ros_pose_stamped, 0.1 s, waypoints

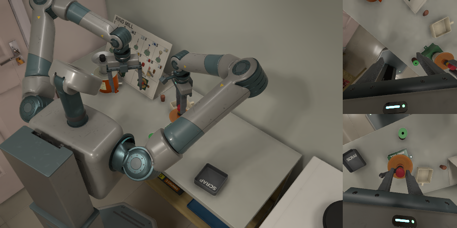R 496 -145 204, 0 0 -100, 65 76 0, 39. L 425 96 269, 0 1 -100, 63 -77 0, 111. Base. Camera -386 -627 1217, 59 36 -72, 51 -86 0
right_pose: {position: {x: 0.4958, y: -0.1451, z: 0.2042}, orientation: {x: 0.346, y: 0.938, z: -0.002, w: 0.001}}
right_gripper: {position: 0.0391}
left_pose: {position: {x: 0.4246, y: 0.0956, z: 0.2692}, orientation: {x: -0.942, y: -0.336, z: -0.002, w: 0.003}}
left_gripper: {position: 0.1114}
base: {forward: 0.0000, left: 0.0000, turn_left: 0.000}

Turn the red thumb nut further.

right_pose: {position: {x: 0.4943, y: -0.1431, z: 0.2055}, orientation: {x: 0.056, y: 0.998, z: -0.001, w: 0.001}}
left_pose: {position: {x: 0.4239, y: 0.0963, z: 0.2693}, orientation: {x: -0.942, y: -0.336, z: 0.001, w: 0.000}}
base: {forward: -0.0002, left: -0.0007, turn_left: 0.000}
